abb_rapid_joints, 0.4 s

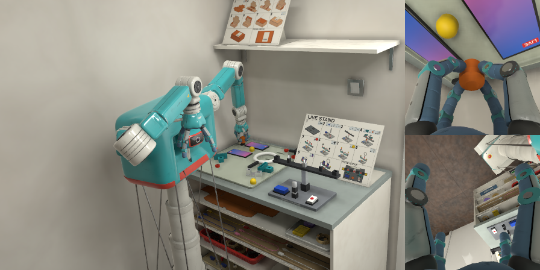R joints 92 66 -44 127 124 -108 1, 285 -209 453, 0 0 -100, 0 100 0, 126, tips 0 -73 123, 72 0 123, 0 72 123, -72 0 123. L joints 20 112 -118 94 -126 -1 -60, -57 760 81, -13 30 -95, -6 -95 -29, 27, tips 0 19 123, 20 0 122, 0 -21 123, -20 0 123. Torso joints 565. Base. Camera 1040 -1264 961, -53 78 -34, 84 53 -11
T_ROB_R: MoveAbsJ [91.6,65.6,-43.7,127.5,124.1,-107.9,0.6], vmax, fine, tool0;
T_ROB_R: g_MoveTo 126.1;
T_ROB_R: Set_thumb [0.0,-72.6,123.2];
T_ROB_R: Set_index [72.4,0.0,123.3];
T_ROB_R: Set_middle [0.0,72.4,123.3];
T_ROB_R: Set_ring [-72.4,0.0,123.3];
T_ROB_L: MoveAbsJ [20.0,112.4,-118.2,93.9,-125.9,-0.8,-59.8], vmax, fine, tool0;
T_ROB_L: g_MoveTo 26.8;
T_ROB_L: Set_thumb [0.0,18.9,123.2];
T_ROB_L: Set_index [20.2,0.0,122.4];
T_ROB_L: Set_middle [0.0,-21.3,122.8];
T_ROB_L: Set_ring [-20.4,0.0,122.7];
Set_torso [565.2];
Set_base [0.0,0.0,0.0];

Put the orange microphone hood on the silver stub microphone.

T_ROB_R: MoveAbsJ [91.5,65.6,-43.7,127.5,124.0,-107.8,0.5], vmax, fine, tool0;
T_ROB_L: MoveAbsJ [40.4,119.2,-126.2,106.9,-135.1,20.3,-46.7], vmax, fine, tool0;
T_ROB_L: g_MoveTo 12.0;
T_ROB_L: Set_thumb [0.0,4.7,116.5];
T_ROB_L: Set_index [2.4,0.0,113.5];
T_ROB_L: Set_middle [0.0,-1.0,113.4];
T_ROB_L: Set_ring [-2.0,0.0,113.5];
Set_base [-0.1,0.0,0.0];
